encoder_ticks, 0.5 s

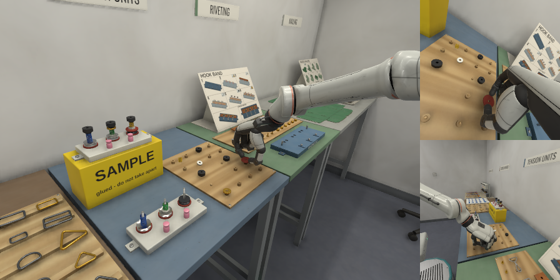R joints 42 10 104 3 35 -28, 552 -382 14, 0 0 -100, 85 -53 0, 15, tips 24 38 156, 25 88 157, 9 61 95, -14 58 86, -30 58 78. Torso joints 334. Camera 369 363 441, 37 -83 -42, -90 -43 5
2525,2166,3226,2087,2445,1731,15,24,38,156,25,88,157,9,61,95,-14,58,86,-30,58,78,334

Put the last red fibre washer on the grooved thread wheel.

2468,2110,3223,2014,2508,1795,0,25,44,154,26,83,155,9,63,90,-14,59,80,-30,59,72,334
